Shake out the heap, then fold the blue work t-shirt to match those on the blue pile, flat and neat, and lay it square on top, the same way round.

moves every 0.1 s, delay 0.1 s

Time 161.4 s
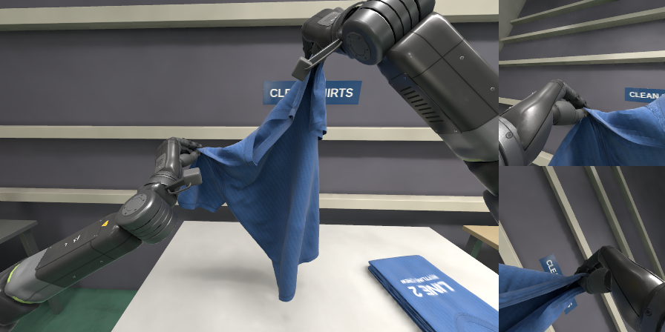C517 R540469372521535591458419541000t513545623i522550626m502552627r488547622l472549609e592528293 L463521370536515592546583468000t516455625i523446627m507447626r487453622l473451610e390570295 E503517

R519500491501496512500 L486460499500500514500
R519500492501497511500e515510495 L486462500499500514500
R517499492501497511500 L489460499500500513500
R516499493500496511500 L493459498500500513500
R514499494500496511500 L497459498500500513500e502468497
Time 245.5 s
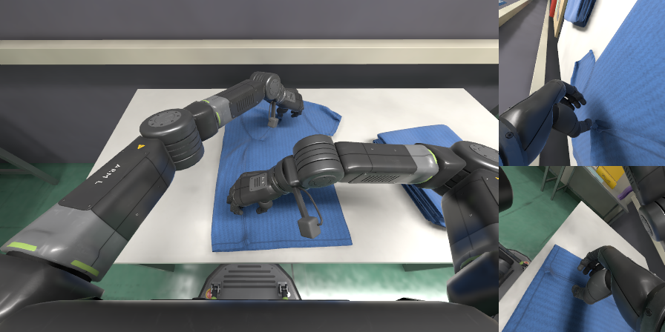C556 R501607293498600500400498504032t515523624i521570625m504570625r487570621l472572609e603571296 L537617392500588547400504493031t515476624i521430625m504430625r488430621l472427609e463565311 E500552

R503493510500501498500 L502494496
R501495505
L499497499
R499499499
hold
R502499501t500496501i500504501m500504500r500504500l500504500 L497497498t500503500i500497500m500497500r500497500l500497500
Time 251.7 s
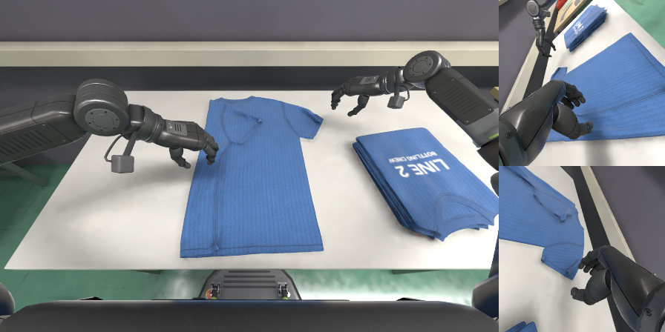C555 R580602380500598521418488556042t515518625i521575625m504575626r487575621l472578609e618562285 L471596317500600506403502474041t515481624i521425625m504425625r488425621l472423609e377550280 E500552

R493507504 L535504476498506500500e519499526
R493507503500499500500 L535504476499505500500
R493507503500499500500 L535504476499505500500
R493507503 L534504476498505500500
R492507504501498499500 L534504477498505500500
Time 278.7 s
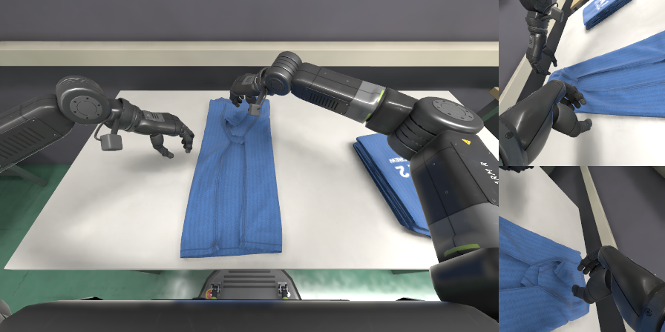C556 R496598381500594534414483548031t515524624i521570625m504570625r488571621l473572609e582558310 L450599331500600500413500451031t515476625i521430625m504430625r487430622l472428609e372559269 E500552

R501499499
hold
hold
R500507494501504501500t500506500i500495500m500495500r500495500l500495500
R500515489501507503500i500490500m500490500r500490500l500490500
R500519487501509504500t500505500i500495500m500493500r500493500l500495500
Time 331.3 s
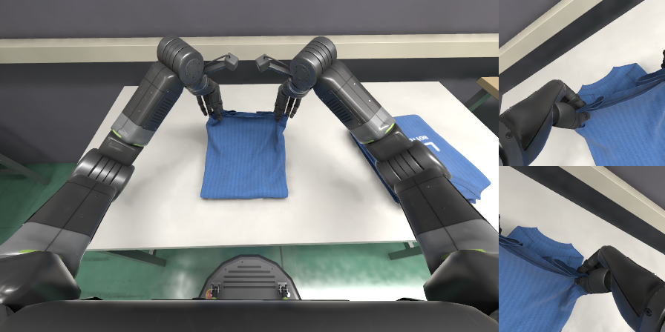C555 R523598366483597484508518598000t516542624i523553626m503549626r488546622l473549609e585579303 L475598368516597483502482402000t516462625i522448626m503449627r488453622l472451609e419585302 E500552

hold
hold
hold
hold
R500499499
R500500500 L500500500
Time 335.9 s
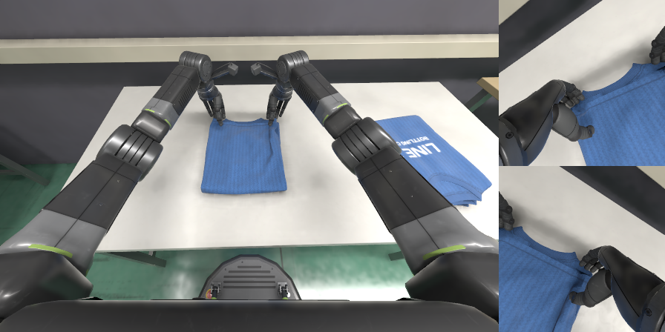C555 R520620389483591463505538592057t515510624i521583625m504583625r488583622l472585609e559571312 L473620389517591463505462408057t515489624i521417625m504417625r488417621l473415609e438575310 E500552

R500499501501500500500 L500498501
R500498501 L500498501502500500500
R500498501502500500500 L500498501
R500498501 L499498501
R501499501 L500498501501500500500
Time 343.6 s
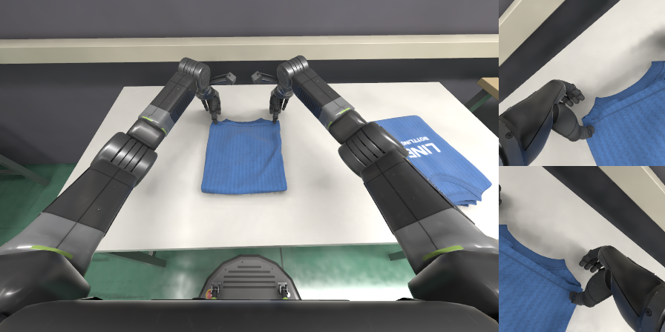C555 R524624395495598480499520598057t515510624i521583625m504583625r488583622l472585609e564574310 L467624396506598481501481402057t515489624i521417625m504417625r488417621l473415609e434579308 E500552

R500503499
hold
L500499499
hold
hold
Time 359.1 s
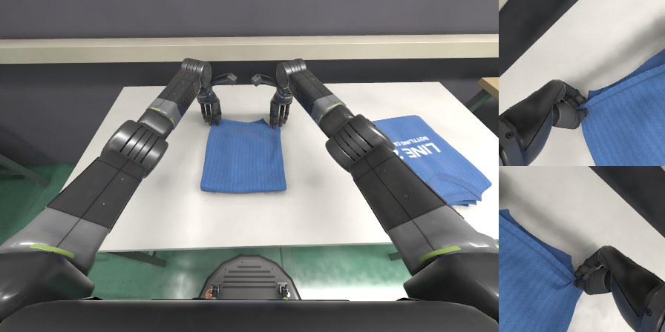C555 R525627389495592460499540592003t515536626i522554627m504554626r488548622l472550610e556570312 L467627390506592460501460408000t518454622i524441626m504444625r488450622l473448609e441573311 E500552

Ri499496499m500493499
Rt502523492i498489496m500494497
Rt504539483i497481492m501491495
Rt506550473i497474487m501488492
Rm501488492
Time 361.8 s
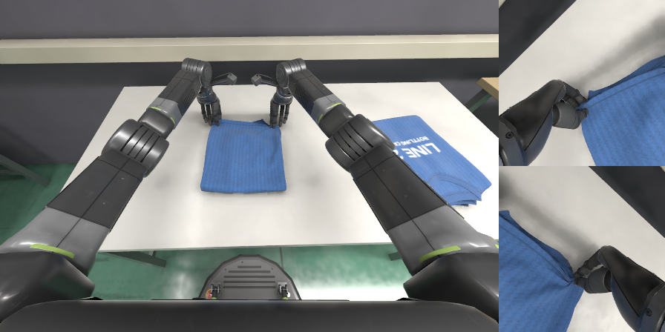C555 R524627389495591460499540592000t516539625i522550626m508553626r488547622l473549609e556570312 L467627390506591460501460408000t518454622i524441626m504444625r488450622l473448609e441572312 E500552

R501485498502500500500 L499485498502500500500
R500485497 L499484496
R500485496502500500500 L499485495502500500500
R500484496502500500500 L500485496503500500500
R501485496503500500500 L500485495503500500500
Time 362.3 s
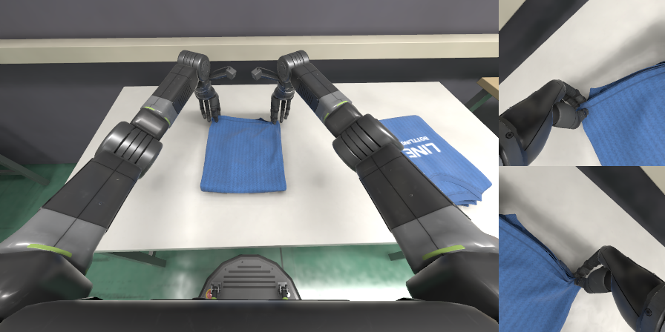C555 R525620388495593463499537593000t516539625i522551626m508553626r488547622l473549609e561570312 L467620389506593463501463407000t518454622i524441626m504444625r488450622l473448609e436574310 E500552

R501485496503500500500 L500485495502500500500e490498499
R501486495502500500500 L499486495502500500500
R501486495502500500500 L499485496503500500500
R500486495503500500500e509496500 L500486495503500500500
R501487496 L500487495
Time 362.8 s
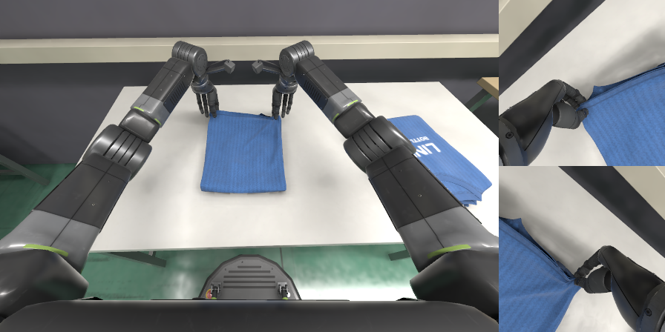C555 R525612386495594467499533595000t516539625i522551626m508553626r488547622l473549609e568570311 L467612387506595468501468405000t518454622i524440626m504444626r488450622l473448609e430575309 E500552

R501491497 L499491497501500500500m501513494
hold
L500499499
R500499499501500500500
hold
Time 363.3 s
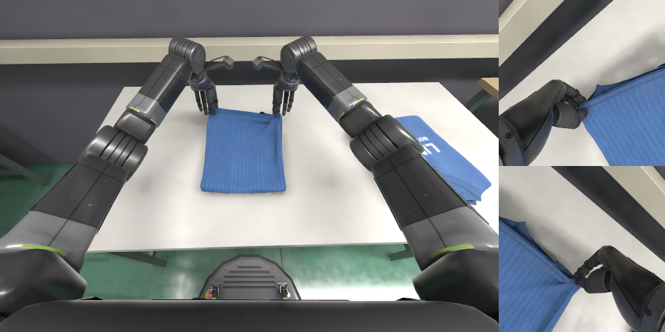C555 R525610386495595469499531595000t516539625i522551626m508553626r488547622l473549609e569570311 L466610387506595469501469405000t518454622i524441626m503445626r488450622l473448609e430575309 E500552

hold
hold
hold
hold
R500506501499500500500 L500506501499500500500
R500513503497500500500 L500514503498500500500
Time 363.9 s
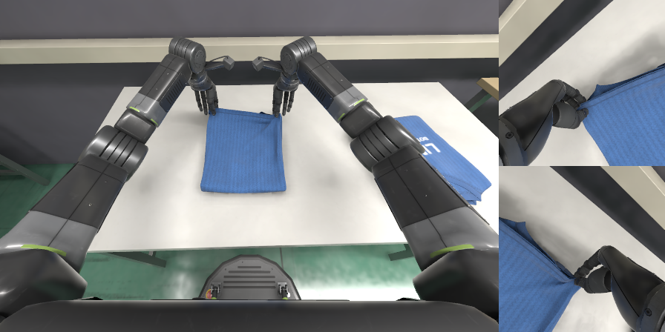C555 R525611386495595469500531595000t516539625i522551626m508553626r488547622l473549609e568570311 L466611387506595469501469405000t518454622i524441626m503445626r488450622l473448609e430575309 E500552

R500516503497500500500 L500517503497500500500
R500515503498500500500 L499516503497500500500
R500516502498500500500 L500515502
R500516502498500500500 L500514502499500500500
R500516501 L499513501
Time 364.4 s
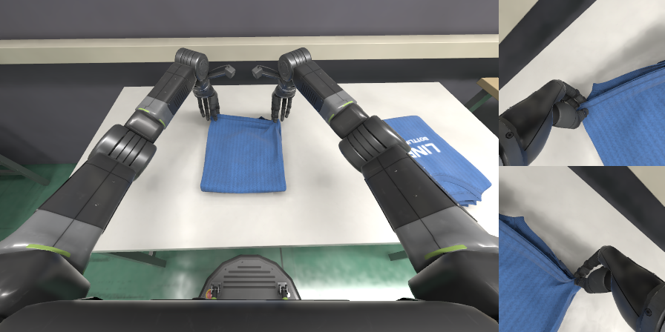C555 R525621388495593464499536593000t516539625i522551626m508553626r488547622l473549609e562570312 L466621389506593464501464407000t518454622i524441626m503445626r488450622l473448609e435575310 E500552

R500515501499500500500 L500511501
R500510500 L500507500
hold
hold
R501499498
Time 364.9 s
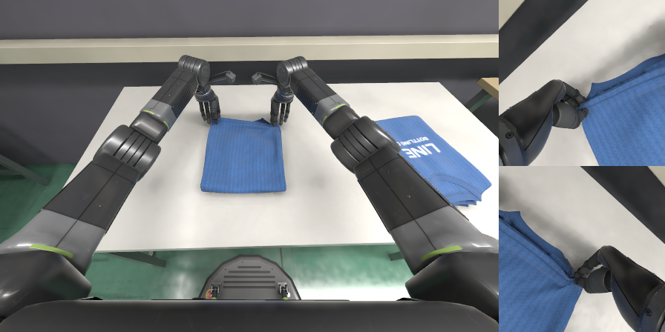C555 R525625389495593463499537593000t516539625i522551626m508553626r488547622l473549609e559571312 L466624389506593464501464407000t518454622i524441626m503445626r488450622l473448609e436575310 E500552

hold
hold
hold
R501499498 L500499498
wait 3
L500498501502500500500
L501497502503500500500t501478487i496519492m501506496r499495501l499495501
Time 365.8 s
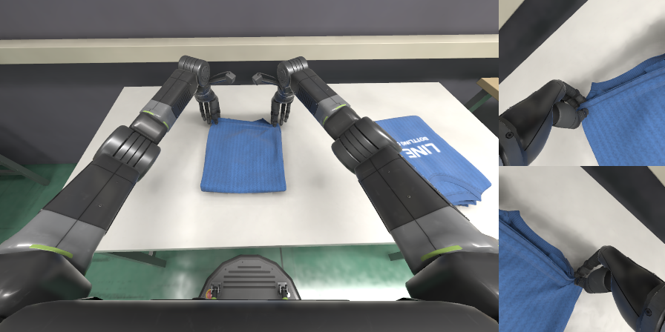C555 R525625389495593463499537593000t516539625i522551626m508553626r488547622l473549609e559571312 L466624389506593464501464407000t518454622i524441626m503445626r488450622l473448609e436575310 E500552

R500499498 L501497502503500500500t498504499i497499498m501491499r499482502l498484502
L500497502503500500500t498529503i498483499m501478500r499470501l499475501
L499497501503500500500t498534503i500480499r501479499l500479500
L500497501503500500500t499528502i500482500m500483500
L501497502t500511500i500493500m500493500r501495499l502492498
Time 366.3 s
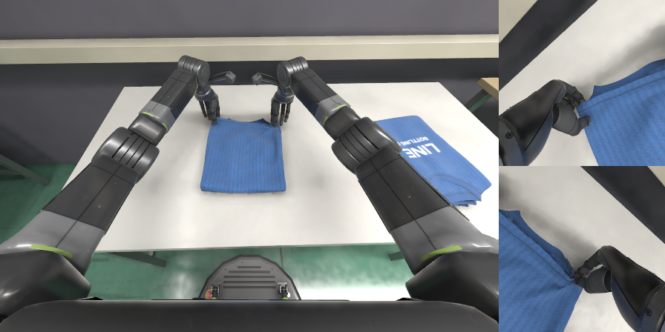C555 R525625389495593463499537593000t516539625i522551626m508553626r488547622l473549609e560571312 L466623391506595470501470405043t515482624i521423625m504424626r487423622l471423611e435576309 E500552

L501497502502500500500t500502500
L501496501503500500500l501497499
L500496501503500500500
L499497501503500500500
L499497502503500500500
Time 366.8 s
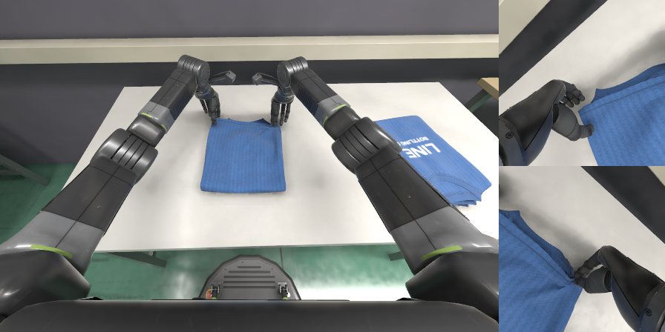C555 R525625389495593463499537593000t516539625i522551626m508553626r488547622l473549609e560571312 L467622393506596474501474403053t515487624i521419625m504419626r488419622l473417609e434577309 E500552

L500497502503500500500
L501496502503500500500
L500497501503500500500
L500496501503500500500
L500496501503500500500
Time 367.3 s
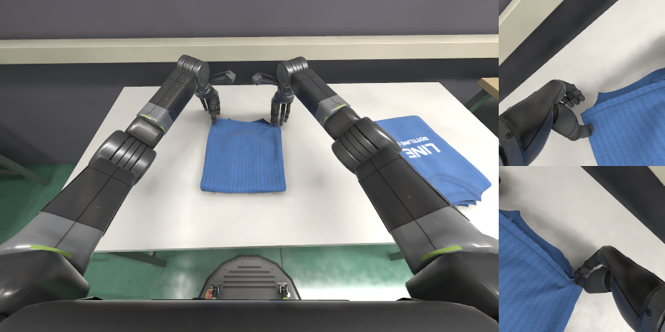C555 R525625389495593463499537593000t516539625i522551626m508553626r488547622l473549609e560571312 L466621395506598479501479402053t515487624i521419625m504419626r488419622l473417609e432578308 E500552

L501496502503500500500
hold
hold
hold
L501502498
L503505498
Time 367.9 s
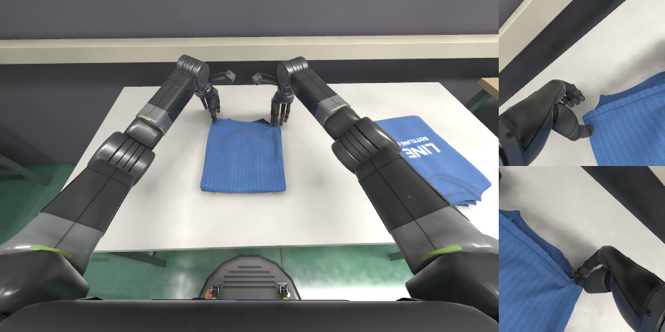C555 R525625389495593463499537593000t516539625i522551626m508553626r488547622l473549609e560571312 L466620396506598482501482402053t515487624i521419625m504419626r488419622l473417609e432578308 E500552

L504507498501500500500
L504507498
L503507498
L503506499501500500500
L502506497503500500500
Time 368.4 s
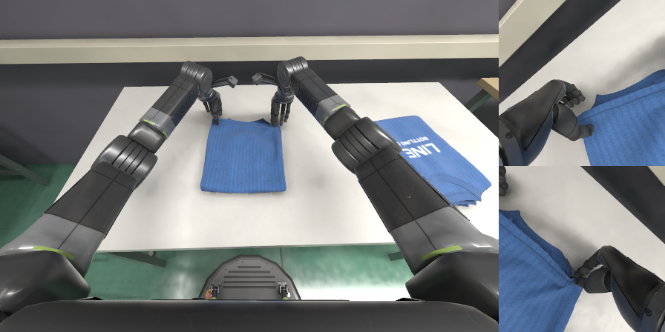C555 R525625389495593463499537593000t516539625i522551626m508553626r488547622l473549609e560571312 L468625396506598483501483401053t515487624i521419625m504419626r488419622l473417609e433581307 E500552

L501505494505500500500
L500505492506500500500
L500504492506500500500
L500503494
hold
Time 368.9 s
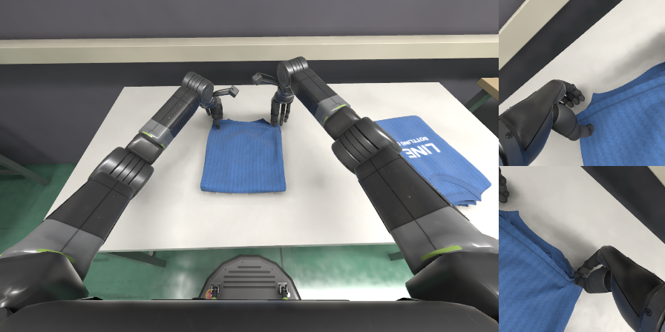C555 R525625389495593463499537593000t516539625i522551626m508553626r488547622l473549609e560571312 L469628393506600492501492400052t515486624i521419625m504419626r488419622l473417609e428587303 E500552

L500501499
hold
R500499499
L500501498t500495500i500505500m500505500r500505500l500506500
L500501497499500500500
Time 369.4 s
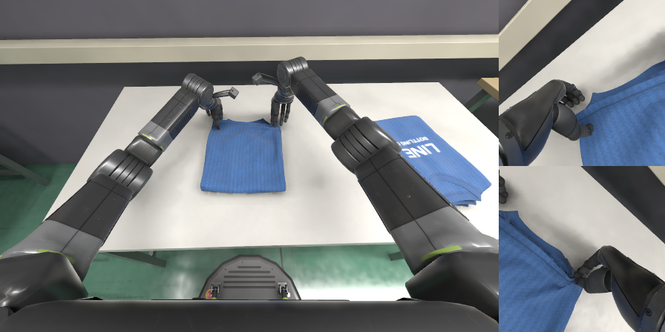C555 R525625389495593463499537593000t516539625i522551626m508553626r488547622l473549609e559571312 L469628393506600492501492400050t515485624i521420625m504421626r488420622l473419609e428587304 E500552

L500501496i500505500m500505500r500505500l500506500
L500501496499500501500t500496500i500505500m500505500r500505500l500506500
L499501496498500501500t500496500i500505500m500505500r500505500l500506500
L499501496t500496500i500505500m500505500r500506500l500505500
L500501496499500500500t500497500i500505500m500505500r500506500l500505500
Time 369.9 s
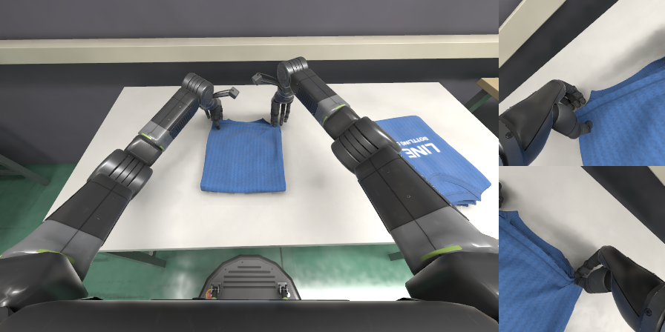C555 R525625389495593463499537593000t516539625i522551626m508553626r488547622l473549609e559571312 L469628392505599489501489401035t515479624i521429625m504429626r488429622l472429609e428587304 E500552

L500501495498500500500t500496500i500505500m500505500r500506500l500505500
L499501495498500500500i500505500m500505500r500506500l500505500
L499501496498500500500t500497501i500505500m500506500r500506500l500505500
L500501496497500500500t500497501i500505500m500506500r500506500l500505500
L500501496496500500500t500497501i500505500m500506500r500506500l500505500
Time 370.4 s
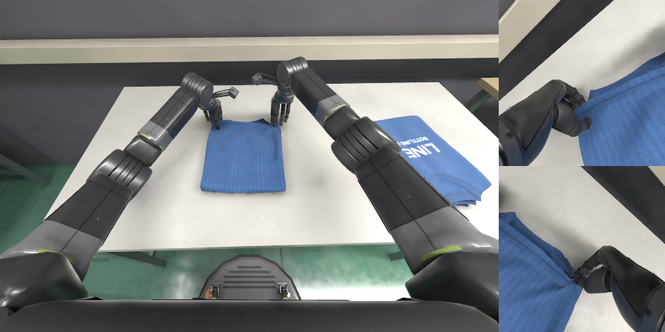C555 R525625389495593463499537593000t516539625i522551626m508553626r488547622l473549609e559571312 L469628390505599486501486401020t515472624i521436626m504438626r488439622l472437609e428587304 E500552

L500501496496500500500t500495500i500506500m500506500r500506500l500505500
L500501495495500500500t500495500i500506500m500506500r500506500l500505500
L500501495494500500500t500494500i500506500m500506500r500506499l500505500
L500501496493500500500t500494499i500507499m500507499r500506499l500505500
L500502497491500500500t500493499i500507499m500507499r500505500l500505500
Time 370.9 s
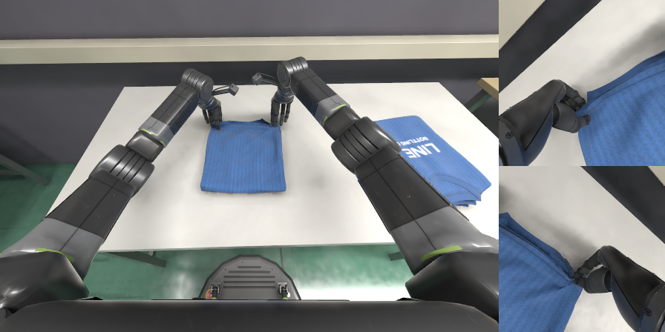C555 R525625389495593463499537593000t516539625i522551626m508553626r488547622l473549609e559571312 L469627388506597476501476403008t515468625i521444626m504445626r488449621l472445609e431584306 E500552

L500502497489500500500t500497499i500507499m500507499r500505500l501505500
L500501497490500500500t500496499i500505499m500505499l501504500
L500501497494500500500t501480494i499509496m500506496
Lt504463485i498516492m501509494
Lt506453475i498523488m501513492
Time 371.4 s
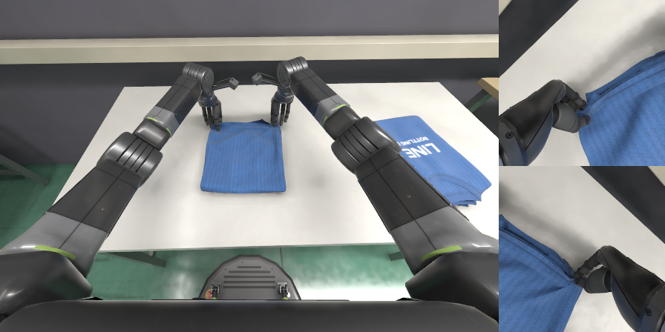C555 R525625389495593463499537593000t516539625i522551626m508553626r488547622l473549609e559571312 L469628387506593464501464407004t515467625i520447625m504449626r488453622l473451609e436579309 E500552

hold
hold
hold
hold
R500496498 L500496498
R500493497501500500500 L499490498i498524488
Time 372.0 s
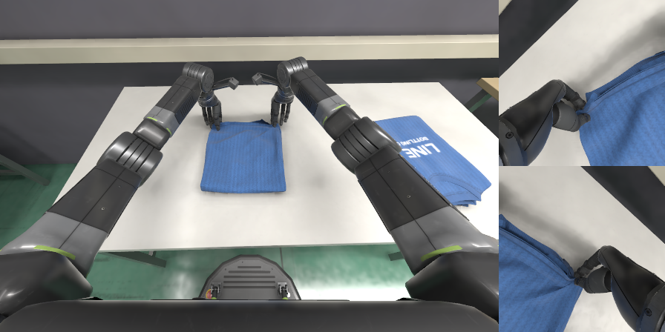C555 R525625389495593463499537593000t516540625i522551626m508553626r488547622l473549609e560571312 L469627387506593464501464407002t516466625i521447626m509449626r488453622l473451609e436579309 E500552

R501491497 L499487498501500500500
R501491496501500500500 L499486498
R500489496502500500500 L499486498t505455475
R500489496 L499486498501500500500
R501488497501500500500 L499486498502500500500
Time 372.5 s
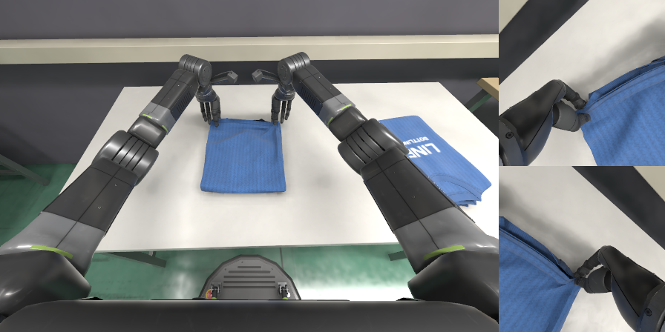C555 R525620388495594465500535594000t516540625i522551626m508553626r488547622l473549609e564572311 L468621387506594465501465406002t516466625i521447626m509449626r488453622l473451609e434577309 E500552

R500488498502500500500 L499487497
R500487497 L499487497501500500500e494495501
R500488497501500500500 L499488497
L499492498501500500500
R500497498
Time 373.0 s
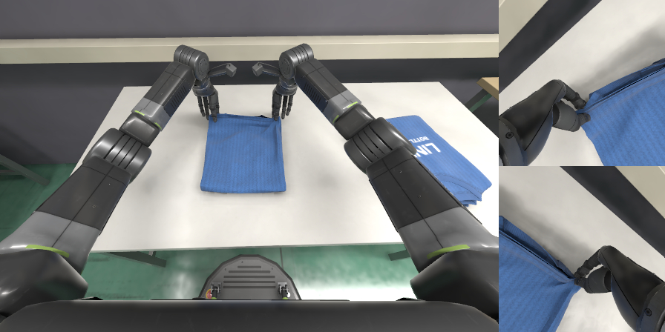C555 R525615387495594467500533595000t516540625i522551626m509553626r488547622l473549609e566571311 L468615386506594468501467405002t516465625i521447626m509449626r488453622l473451609e431576309 E500552

hold
hold
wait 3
R501491497502500500500 L500491496502500500500
R501483494504500500500 L500483494504500500500
R500480492504500500500 L499479493504500500500
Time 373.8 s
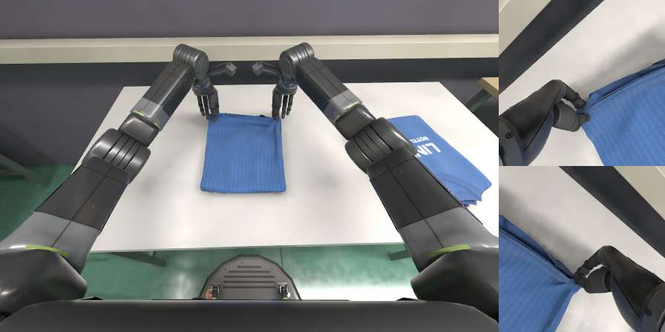C556 R525613386495595469500531595000t516540625i522551626m509553626r488547622l473549609e569571310 L468613385506595470501469405002t516465625i521447626m509449626r488453622l473451609e428577308 E500552

R500480493504500500500 L499480493503500500500
R500480494504500500500e511495499 L500480493504500500500
R500480494504500500500 L500480494504500500500
R500480493504500501500 L499480494504500500500
R501481493504500501500 L500481494504500500500
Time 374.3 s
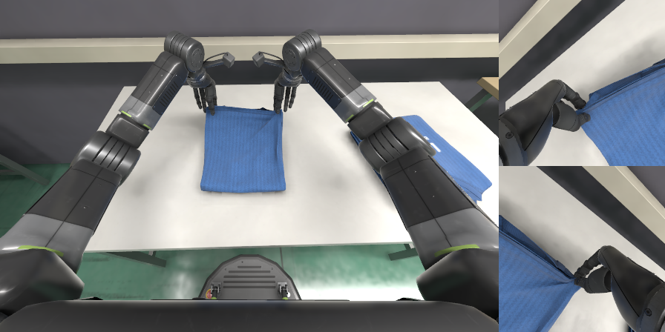C556 R525602383495597477500523597000t516540625i522551626m509553626r488547622l473549609e575570310 L467602382506597477501477403002t516465625i521447626m509448626r488453622l473451609e424576307 E500552

R501488495 L500488495
hold
hold
hold
hold
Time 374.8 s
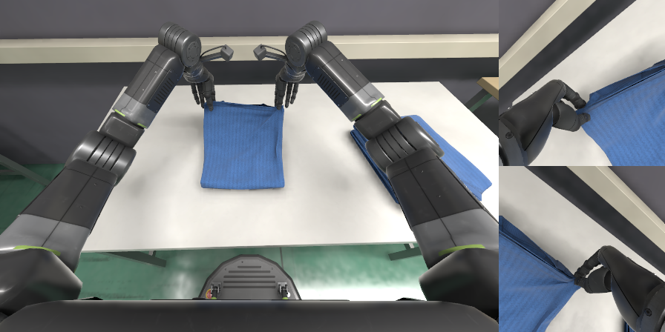C556 R525599382494598479500521598000t516540625i522551626m509553626r488547622l473549609e576569309 L467599381506598479501479402002t516465625i521447626m509448626r488453622l473451609e423576307 E500552

hold
R500490495503500500500 L500490495503500500500
R500481492507500500500 L500482492506500500500
R500478490508500500500 L499478490508500500500
R501479490507500500500 L500478490508500500500
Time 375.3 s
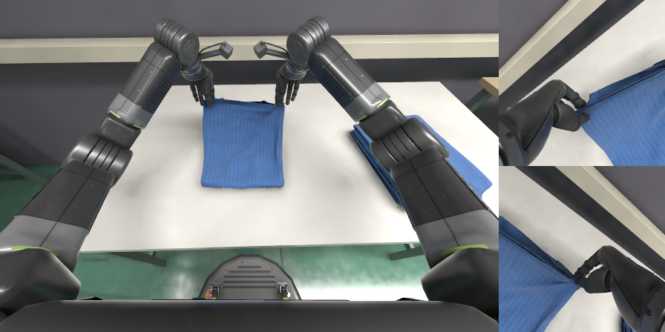C556 R525593380494599487500513599000t516540625i522551626m509553626r488547622l473549609e580569308 L467593379506599487501487401002t516465625i521447626m509448626r488453622l473451609e420577306 E500552

R501479491507500500500 L500478492508500500500
R501479491508500500500 L500479492507500500500
R500478490508500500500 L499479491507500500500
R500478490507500500500 L499478491508500500500
R500478491507499500500 L500478492508500500500
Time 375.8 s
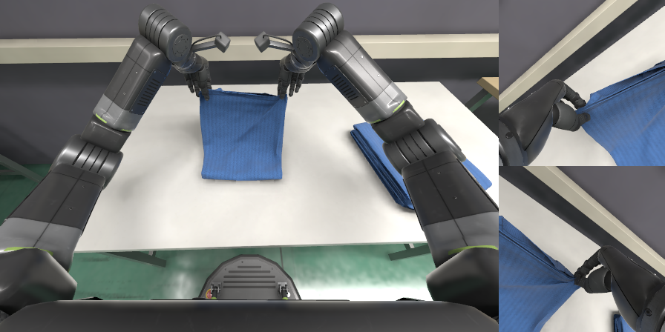C555 R525582376494600501500499600000t516540625i522551626m509553626r488547622l473549609e585568307 L467582376505600502501502400002t516465625i521446626m509448626r488453622l473451609e416576305 E500552

R500478492508499500500 L500478492507500500500e493494499
R501478493508500500500 L500478493507500500500
R501478494508500500500 L500478494508500500500
R500479494508500500500e506492499 L500478494508500500500
R500478494508500500500 L500478494508500500500
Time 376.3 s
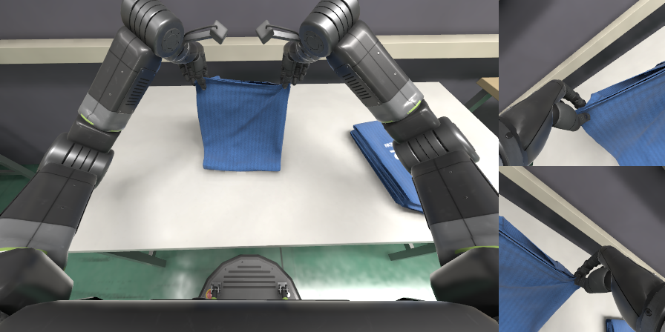C555 R526570374494599516499484599000t516540625i522551626m509553626r488547622l473549609e588565306 L467570373505599516501516401002t516464625i522446626m509448627r488453622l473451609e413574304 E500552

R500478494508500500500 L500478493508500500500
R500478494508500500500 L500478494508500500500
R500478494508500500500 L500477494508500500500m496515492
R500478494507500500500 L500478495508500500500
R500478496507500500500 L500478497508500501500
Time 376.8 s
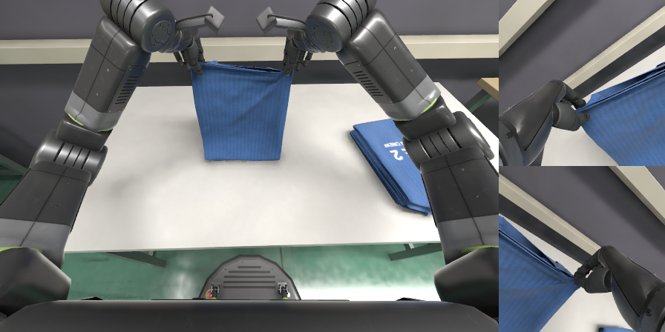C555 R525559371494595530499469595000t516540625i522551626m509553626r488547622l473549609e590562306 L467559371505595531501531405002t516464625i521445627m507447627r488453622l473451609e411571305 E500552

R501477499508500500500 L500478499507500501500i497527486m498516491
R501478500508500500500 L500478499507500500500
R500478500507500500500 L500478499507500500500
R500478500507500500500 L500478500508500500500
R500499499500500500500 L500500499500500500500
